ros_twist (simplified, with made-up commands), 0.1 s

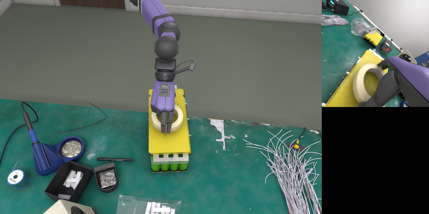R 533 220 175, -1 0 -100, 100 5 -1, 93, tips 21 -10 121, 22 110 116, 3 107 122, -8 27 83, -17 28 73. Base. Camera 1039 248 883, -61 -6 -79, -11 99 1

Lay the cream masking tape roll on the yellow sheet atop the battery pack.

twist: {linear: {x: 0.008, y: -0.001, z: -0.015}, angular: {x: 0.00, y: 0.00, z: 0.00}}
gripper: {position: 0.089}
thumb: {thumb_x: 0.000, thumb_y: 0.000, thumb_z: 0.000}
index: {index_x: 0.000, index_y: 0.000, index_z: 0.000}
middle: {middle_x: 0.000, middle_y: 0.000, middle_z: 0.000}
ring: {ring_x: 0.000, ring_y: 0.000, ring_z: 0.000}
little: {little_x: 0.000, little_y: 0.000, little_z: 0.000}
cmd_vel: {linear: {x: 0.000, y: 0.000}, angular: {z: 0.00}}
